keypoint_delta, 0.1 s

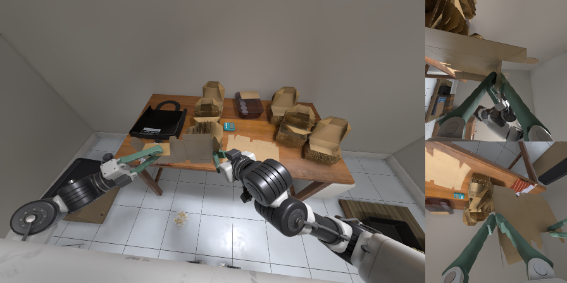R 19 448 291, -38 63 67, -86 2 -51, 0. L -185 410 284, 81 -6 58, -1 -100 -9, 0. Head 6 52. Camera 767, 0 78 62, 100 0 0

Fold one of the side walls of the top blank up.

L498500496501461497501541505
